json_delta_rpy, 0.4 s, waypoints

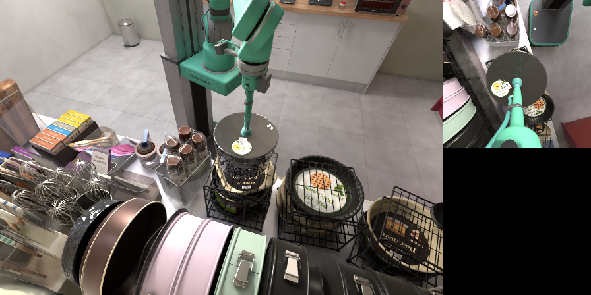R 479 -398 1061, 0 0 -100, -17 99 0, 0. Camera 717 -809 1544, -41 50 -76, 79 62 -1

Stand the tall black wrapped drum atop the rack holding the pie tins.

{"arm": {"position": {"x": 126.2, "y": 67.1, "z": -3.0}, "rotation": {"roll": -0.1, "pitch": -0.1, "yaw": 0.0}}}
